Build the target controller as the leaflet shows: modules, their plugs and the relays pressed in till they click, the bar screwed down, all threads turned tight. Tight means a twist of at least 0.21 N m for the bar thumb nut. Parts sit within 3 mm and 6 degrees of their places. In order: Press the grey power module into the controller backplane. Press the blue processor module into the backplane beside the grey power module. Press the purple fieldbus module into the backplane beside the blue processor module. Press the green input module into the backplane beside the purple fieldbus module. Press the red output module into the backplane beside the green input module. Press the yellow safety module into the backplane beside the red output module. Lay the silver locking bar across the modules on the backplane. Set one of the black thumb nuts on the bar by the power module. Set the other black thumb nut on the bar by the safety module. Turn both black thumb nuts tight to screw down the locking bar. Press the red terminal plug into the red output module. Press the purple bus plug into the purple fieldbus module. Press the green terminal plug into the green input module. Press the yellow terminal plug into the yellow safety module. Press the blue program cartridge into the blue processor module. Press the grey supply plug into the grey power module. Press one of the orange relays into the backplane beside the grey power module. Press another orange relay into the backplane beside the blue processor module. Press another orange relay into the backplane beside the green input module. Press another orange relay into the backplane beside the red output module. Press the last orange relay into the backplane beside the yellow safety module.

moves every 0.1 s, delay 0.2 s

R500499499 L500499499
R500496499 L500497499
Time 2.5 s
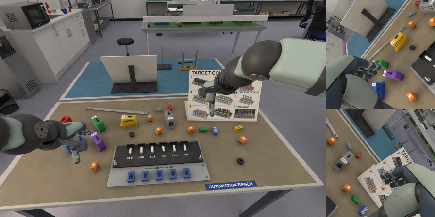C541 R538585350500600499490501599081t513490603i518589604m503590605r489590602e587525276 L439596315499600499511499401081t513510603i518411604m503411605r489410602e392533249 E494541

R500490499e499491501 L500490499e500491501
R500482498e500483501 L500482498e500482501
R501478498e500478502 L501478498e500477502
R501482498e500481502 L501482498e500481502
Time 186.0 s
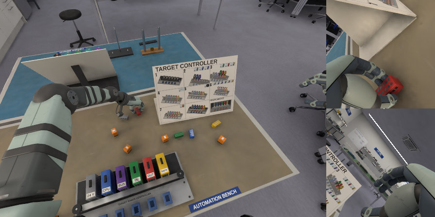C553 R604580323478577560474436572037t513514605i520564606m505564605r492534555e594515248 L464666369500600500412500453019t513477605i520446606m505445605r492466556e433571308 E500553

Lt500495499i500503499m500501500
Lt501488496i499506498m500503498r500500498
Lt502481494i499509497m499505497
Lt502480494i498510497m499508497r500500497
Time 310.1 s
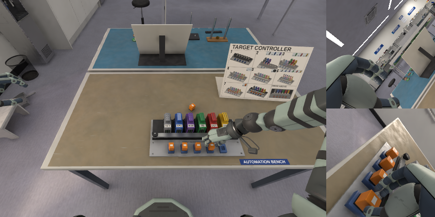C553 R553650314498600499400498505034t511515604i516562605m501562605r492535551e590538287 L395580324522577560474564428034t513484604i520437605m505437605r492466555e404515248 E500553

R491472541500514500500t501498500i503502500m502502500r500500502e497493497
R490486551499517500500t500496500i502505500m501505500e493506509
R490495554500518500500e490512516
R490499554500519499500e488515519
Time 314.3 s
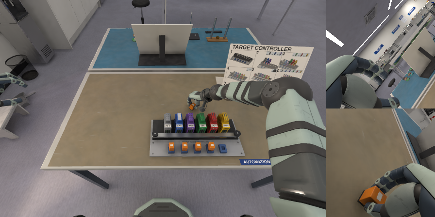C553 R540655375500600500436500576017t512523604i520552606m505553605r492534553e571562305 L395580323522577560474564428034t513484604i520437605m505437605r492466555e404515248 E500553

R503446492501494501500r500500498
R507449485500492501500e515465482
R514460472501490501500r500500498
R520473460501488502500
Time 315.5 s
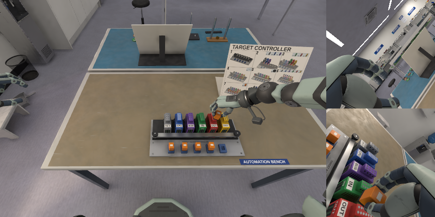C553 R559629334491600504406490532017t512523604i520552606m506553605r492535548e597534278 L395580324522577560474564428034t513484604i520437605m505437605r492466555e404515249 E500553

R521522459500486502500e514511493
R516535469500488501500
R510542482500491501500
R505541493500494501500
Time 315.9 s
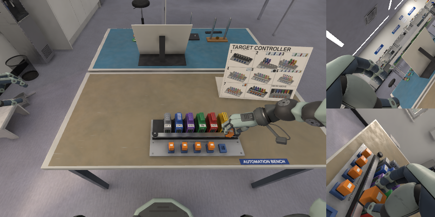C553 R568639316486599502401486510017t512523604i520552606m506553605r491536547e603537275 L395579324522577560474564428034t513484604i520437605m505437605r492466555e404515249 E500553

R501533498499496500500
R500524498500498500500
R500512499
hold
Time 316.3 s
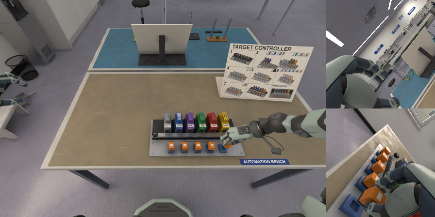C553 R569652315485599500401485505017t512523604i520552606m506553605r491536547e603547281 L395579324522577560474564428034t513484604i520437605m505437605r492466555e404515248 E500553

R500499499
hold
hold
hold
R499499499
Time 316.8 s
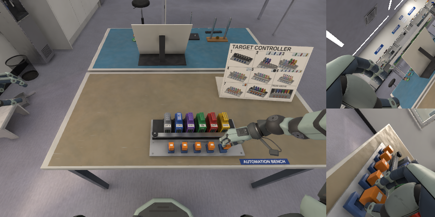C553 R569653315485599501401485505017t512523604i520552606m506553605r491536547e604548282 L395579324522577560474564428034t513484604i520437605m505437605r492466555e404515249 E500553

R499499500
R499500500
hold
hold
R500499499
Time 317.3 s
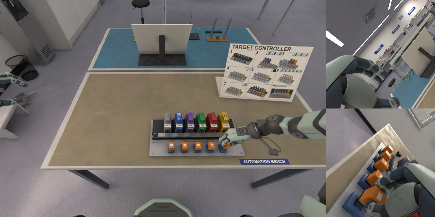C553 R568653315485599501401485505017t512523604i520552606m506553605r491536547e604549282 L395579324522577560474564428034t513484604i520437605m505437605r492466555e404515249 E500553

R500501499499500500500
R501506499498500501500
R501508500498500501500
R501508500
R501505500
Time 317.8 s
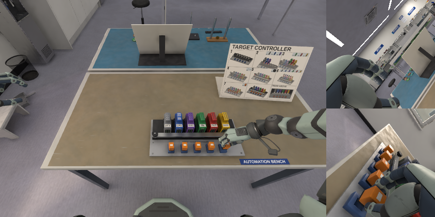C553 R569655315485599499401485506017t512523604i520552606m506553605r491536547e604551283 L395579324522577560474564428034t513484604i520437605m505437605r492466555e404515249 E500553

R502502499500500498500
R500501499500500494500
R496501499500500489500
R495502499500500488500
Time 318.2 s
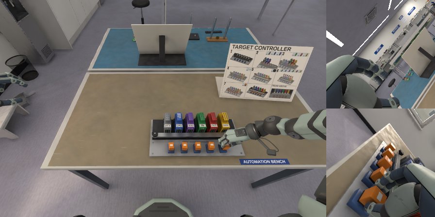C553 R569656316488599498401488505017t512523604i520552606m506552605r491536547e602551285 L395579324522577560474564428034t513484604i520437605m505437605r492466555e404515249 E500553

hold
hold
hold
R502507498t501523492i499488496m499490495r500500501
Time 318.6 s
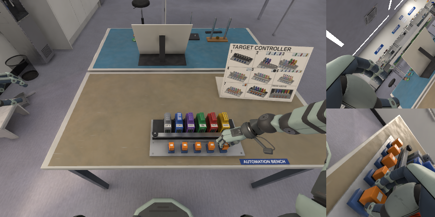C553 R568656316498600498400498505017t512522604i520551606m506552605r491536547e598547287 L395580324522577560474564428034t513484604i520437605m505437605r492466555e405515249 E500553

R502512497500500501500t505539480i497480491m498482490
R502514497t509550462i495471484m498474483
R502513497t510551461i494472484
R502512496i494472483
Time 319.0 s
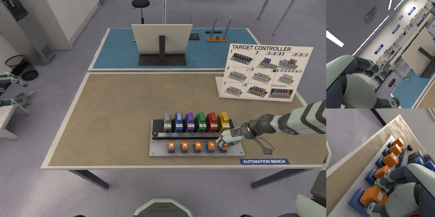C553 R568658316497600499400497505015t512523604i521550605m509551604r491536548e599549288 L395579324522577560474564428034t513484604i520437605m505437605r492466555e404515249 E500553

Ri494471483r500500499
hold
hold
R501505498t511549465i495473485m498476486
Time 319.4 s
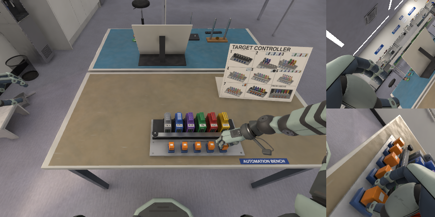C552 R568658316497600499400497505015t510523604i520550605m505551604r491536547e599549289 L395580324522577560474564428034t513484604i520437605m505437605r492466555e404515250 E500553

R500500499500500500500t509545472i495476488m499479489
R500498499t508542476i496478489m499481490
R500496498t507539479i496480490m499482491
Rt507537481i496480491m500483491
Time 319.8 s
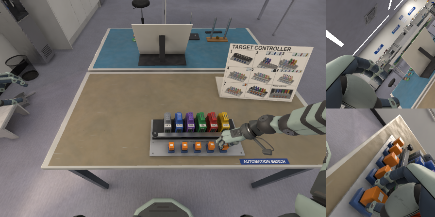C553 R568658315497600499400497505015t511523604i520550605m504552604r491536547e598548287 L395579324522577560474564428034t513484604i520437605m505437605r492466555e404515249 E500553

Rt507536482i496481491
Rt507535483i496482492
Rt506535484m504484492
Rt504528490i493487495m504487494
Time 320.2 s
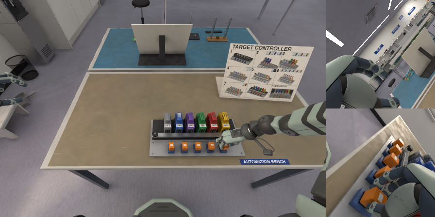C553 R568657315497600499400497505015t510522604i525549605m500551604r491536547e598547287 L395579324522577560474564428034t513484604i520437605m505437605r492466555e404515248 E500553

R500498498t501510498i497496499m500496499
R500499497t499500500i499500500m494500500
Rt499500500i501500500m495501500
Rt500500499i501501499
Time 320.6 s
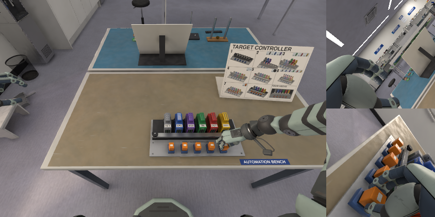C553 R567657315497600499400497505019t510520605i524550605m501553605r491536547e598547287 L395579324522577560474564428034t513484604i520437605m505437605r492466555e404515248 E500553

Rt500500499m499501499
R500498500t500498499i500503499m499503499
R501489500t501496500i500509500m500508500r500499502
R503477500t502495500i497512500m502511500r501498505
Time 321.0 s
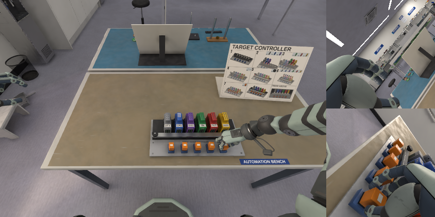C553 R568657315497600499400497505021t510519604i525552605m500554604r491536547e598547287 L395579324522577560474564428034t513484604i520437605m505437605r492466555e404515249 E500553

R507466502t502497501i498509501m504508501r501498507
R512459503t502499500i497504500m503503500
R517455505i497501500m503499500r500500504
R520455506t501499500i497502500m502500500e504478476
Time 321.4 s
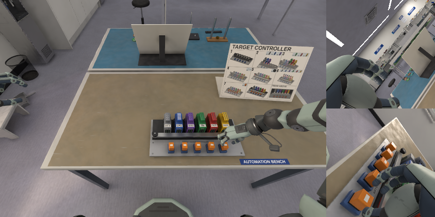C553 R570644316497600499400497505036t512515604i523563605m503564605r492534553e598538281 L395579324522577560474564428034t513484604i520437605m505437605r492466555e404515249 E500553

R521456507t500496500i498505500m502504500
R522455507t500492500i499508500m501508500
R522456507t500490500i500510500m501511500
R521457507t500488500i500511500m500511500
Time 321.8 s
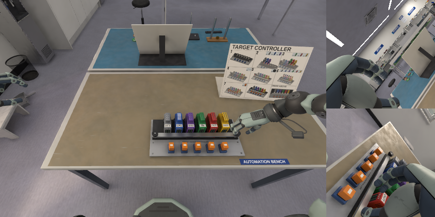C553 R579626319497600499400497505043t513512604i520567605m505567605r492534555e599529271 L395579324522577560474564428034t513484604i520437605m505437605r492466555e404515249 E500553

R519461506t500489500i500510500m500510500
R516466505t500493500
R513474504
R509481503
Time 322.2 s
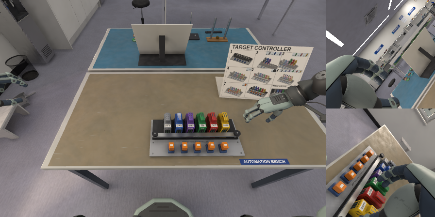C553 R587609322497600499400497505068t512499604i520579605m505579605r492534555e600526264 L395579324522577560474564428034t513484604i520437605m505437605r492466555e404515249 E500553

R505489501
R502496500
hold
hold
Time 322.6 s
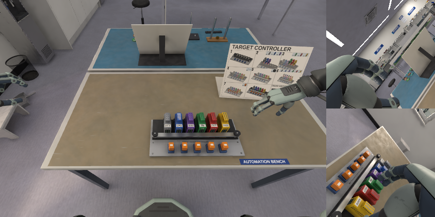C553 R589604323497600499400497505070t512498604i520580605m505580605r492534555e601525263 L395579324522577560474564428034t513484604i520437605m505437605r492466555e404515249 E500553

hold
hold
hold
R499500498
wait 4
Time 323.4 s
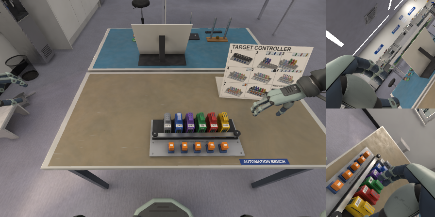C553 R589605323497600499400497505070t512498604i520580605m505580605r492534555e600525263 L395579324522577560474564428034t513484604i520437605m505437605r492466555e404515249 E500553

hold
hold
hold
hold
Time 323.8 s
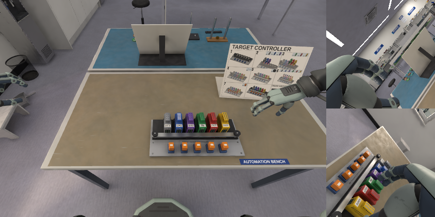C553 R589605323497600499400497505070t512498604i520580605m505580605r492534555e600525263 L395579324522577560474564428034t513484604i520437605m505437605r492466555e404515249 E500553

hold
hold
hold
hold
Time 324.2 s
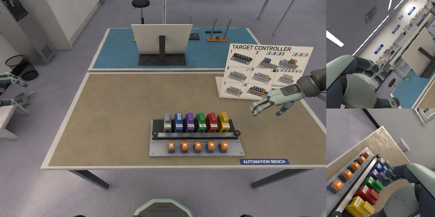C553 R589605323497600499400497505070t512498604i520580605m505580605r492534555e600525263 L395579324522577560474564428034t513484604i520437605m505437605r492466555e404515249 E500553

done
